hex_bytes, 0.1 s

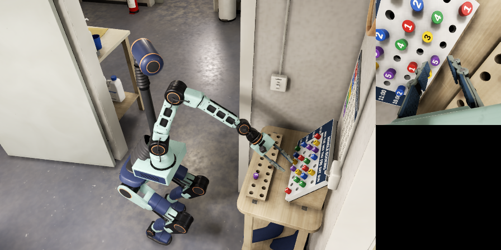R 348 1251 1015, 69 66 -30, -71 52 -47, 45. Base. Camera 2115, -7 68 73, 100 10 0

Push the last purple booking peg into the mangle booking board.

80985D77E75D7767FFAC8800800800
